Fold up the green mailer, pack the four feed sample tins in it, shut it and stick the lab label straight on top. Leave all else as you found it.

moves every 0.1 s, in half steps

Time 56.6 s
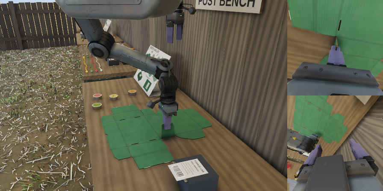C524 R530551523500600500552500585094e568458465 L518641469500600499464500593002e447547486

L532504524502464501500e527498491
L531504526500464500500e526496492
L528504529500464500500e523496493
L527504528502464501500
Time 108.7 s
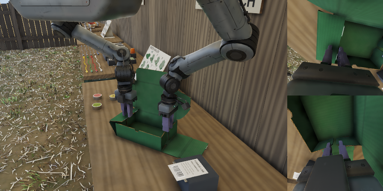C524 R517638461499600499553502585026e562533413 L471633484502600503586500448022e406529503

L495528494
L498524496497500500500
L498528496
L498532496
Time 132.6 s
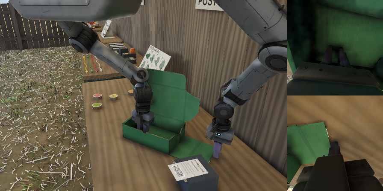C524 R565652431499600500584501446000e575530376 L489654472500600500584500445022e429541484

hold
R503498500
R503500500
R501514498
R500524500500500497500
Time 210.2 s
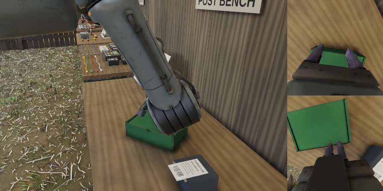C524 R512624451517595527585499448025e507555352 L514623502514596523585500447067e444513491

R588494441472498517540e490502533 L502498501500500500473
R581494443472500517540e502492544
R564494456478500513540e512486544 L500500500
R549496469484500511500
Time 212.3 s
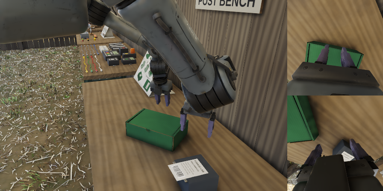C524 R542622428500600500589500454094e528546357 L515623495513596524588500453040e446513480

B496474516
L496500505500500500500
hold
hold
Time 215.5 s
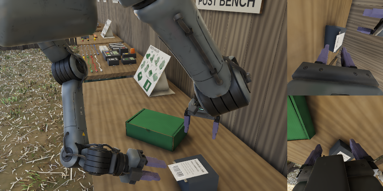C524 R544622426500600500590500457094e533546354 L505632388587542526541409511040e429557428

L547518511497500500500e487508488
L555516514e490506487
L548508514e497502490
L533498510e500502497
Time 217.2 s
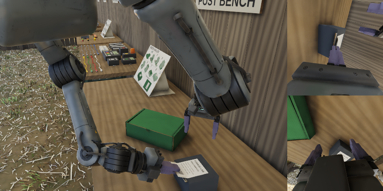C524 R544622426500600500590500457094e533546354 L519634392587542526541409512000e427558425

L502492501
L504480501e492504511
L508464503e491502521
L509452504
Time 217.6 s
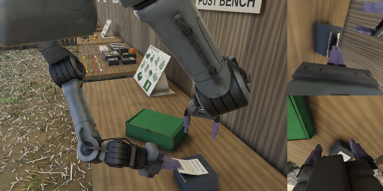C524 R544622426500600500590500457094e532546354 L519630392587543525541410513000e426558428

L502440511500498500500
L490432520500496500500
L472452544500486500500e472502534
L455482566499476502500e443518509
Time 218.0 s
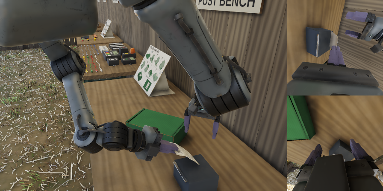C524 R545622427500600500590500457094e533546354 L517617398585543530541410515000e425557437

L443502578498472503500e424524498
L443510582498470503500e419524491
L450508585498470503500e425520486
L459504587498470503500e432514484
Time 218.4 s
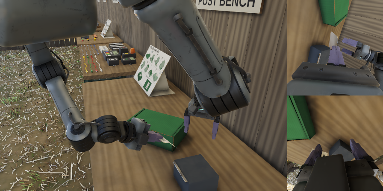C524 R544622426500600500590500457094e532546354 L504618418574547548539412527000e408562436

L473498592500472503500e441510482
L485492596502474501500e455508483
L498488599500476500500e478502496
L506486598500476500500
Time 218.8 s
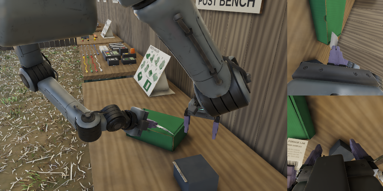C524 R544622426500600500590500457094e533546354 L502616439563548561534412534000e398563434

L511488598502478501500
L512494597500480500500
L510500596500480500500
L512506597501482498500
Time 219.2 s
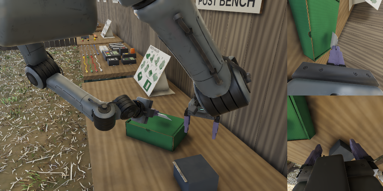C524 R544622426500600500590500457094e532546354 L504615461552548571528412539000e401562438

L512508590501484498500
L509508580500486500500e521492521
L505506549500492500500
L501502518
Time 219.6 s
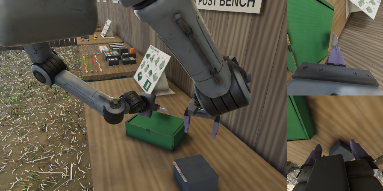C524 R544622427500600500590500457094e532546354 L506617475547547575524412540000e405560442

hold
hold
hold
hold
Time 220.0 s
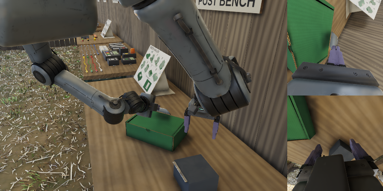C524 R544622427500600500590500457094e532546354 L506617475547547575524412540000e405560442

L492508491
L485518484500500503500
L485522481
L489520484
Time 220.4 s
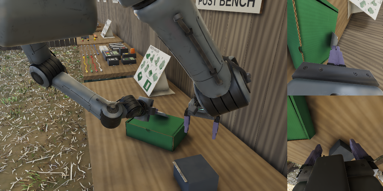C524 R544622426500600500590500457094e532546354 L503621471546547575525412540000e404561440

L492520487
L492522487
L494526488
L494530491
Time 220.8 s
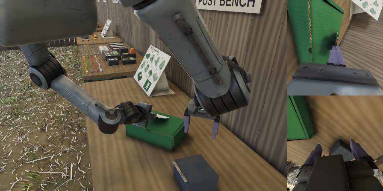C524 R544622426500600500590500457094e532546354 L502626469546547575525412540000e405562437

L494536491
L494538491500500500514
L496524495
hold
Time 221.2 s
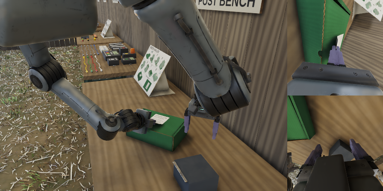C524 R544622426500600500590500457094e532546354 L501632468546547575525412540000e406563433

hold
hold
hold
L500500497
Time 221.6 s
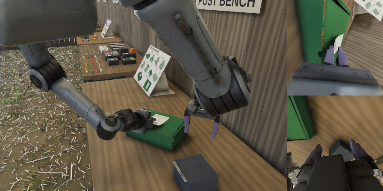C524 R544622427500600500590500457094e532546354 L501632468546547575525412540014e406563433

L492496487
L485490474497500500486
L479480464491500506500
L481474465482500511500e471498518
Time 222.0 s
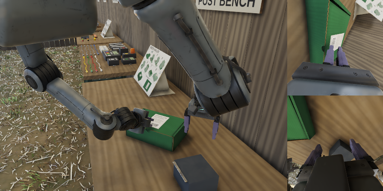C524 R544622426500600500590500457094e532546354 L497629461545553572528415545013e403563433

L503474500474500515500
L527476541471500518500
L535486557476500515500
L531498549482500511500
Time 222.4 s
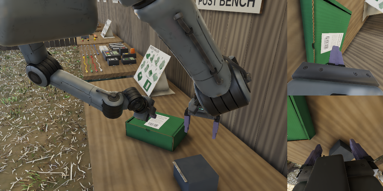C524 R545622427500600500590500457094e532546354 L502625469538570561537428559000e401561441

L524510541484500511500
L526510545486500509500
L528514546491500506500
L526520542
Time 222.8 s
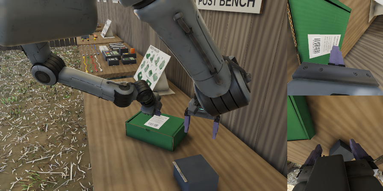C524 R544622427500600500590500457094e532546354 L507627478533577555540436565000e405560442

L524524541
L525524539
L516526525
L505528506
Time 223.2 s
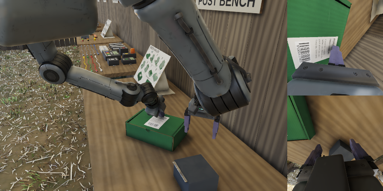C524 R545622427500600500590500457094e532546354 L512633485533577555541436565000e412559442

L498518499
L498508499
L498496499
L495484494
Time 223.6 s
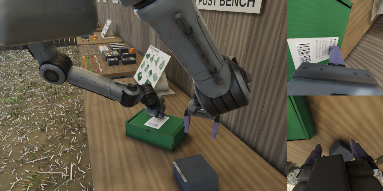C524 R544622426500600500590500457094e532546354 L512633485533577555541436565000e412559441

L479484469
L466496446
L473516457
L491526486
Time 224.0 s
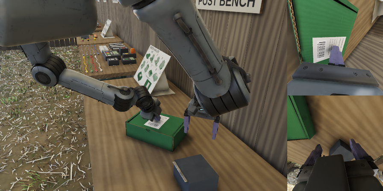C524 R544622426500600500590500457094e532546354 L507634477533577555541436565000e406561440

L502518501
L500508500
L498496499
L495484494
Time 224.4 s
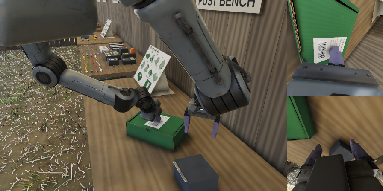C524 R544622427500600500590500457094e532546354 L507634477533577555540436565000e407561440

L479484469
L466496446
L474516458
L492526487
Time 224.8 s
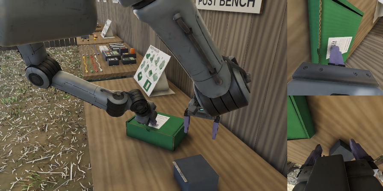C524 R544622426500600500590500457094e532546354 L502635469533577555541436565000e402562438

L503516502
L500506500
L500494500
L500482500
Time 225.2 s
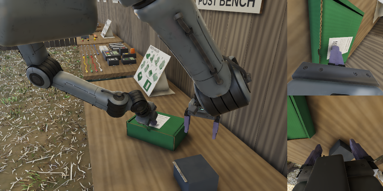C524 R544622426500600500590500457094e532546354 L502634469533577555541436565000e402562438

L500484500
hold
L500498500
hold
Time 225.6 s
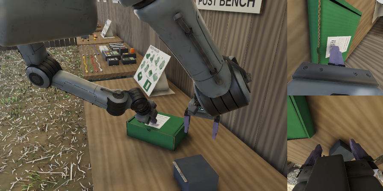C524 R544622426500600500590500457094e533546354 L502632469533577555541436565000e402562439

L498494499500500500540
L491464488500500500540
L484432475500500500540
L481418465500500500540
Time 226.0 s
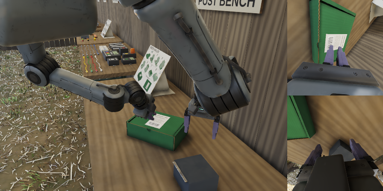C524 R544622426500600500590500457094e533546354 L500624466533577555540436565015e399561441

L478420463500500500540
L480438467500500500540
L485458474500498500540
L487466478500498500536
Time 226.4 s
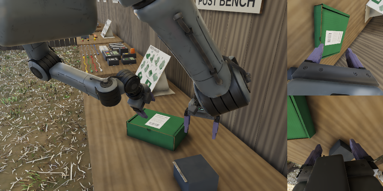C524 R544622426500600500590500457094e533546354 L496609458534577555540436566080e400558449

L491464476500500500500e551468559
L495466474500502500500e577434601
L492472484500500500500e584410611
L484476491500498503500e576412585
